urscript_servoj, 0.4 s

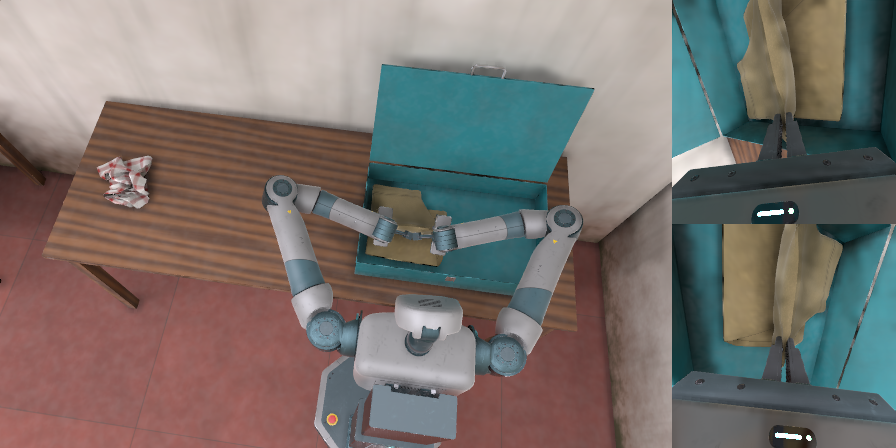R joints 98 27 -107 132 57 -85 21, 549 -83 938, 50 -1 -86, 86 -3 50, 7. L joints 97 32 -106 133 56 -83 15, 553 109 937, 50 -1 -87, -87 2 -50, 8. Torso joints 687. Base. Camera -250 179 2601, 42 5 -91, 14 -99 1
servoj([1.7114, 0.4656, -1.8602, 2.3014, 1.0032, -1.4882, 0.3693]) # right
rq_move(241) # right
servoj([1.6994, 0.5559, -1.8544, 2.3238, 0.9805, -1.4534, 0.2594]) # left
rq_move(239) # left
set_torso([0.687])
set_base([0.000, 0.000, 0.0000])

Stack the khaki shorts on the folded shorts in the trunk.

servoj([1.6428, 0.4346, -1.9251, 2.3692, 0.8960, -1.5296, 0.4840]) # right
rq_move(247) # right
servoj([1.6175, 0.5346, -1.9044, 2.3945, 0.8632, -1.5041, 0.3630]) # left
rq_move(246) # left
set_torso([0.688])
set_base([0.000, 0.000, 0.0001])
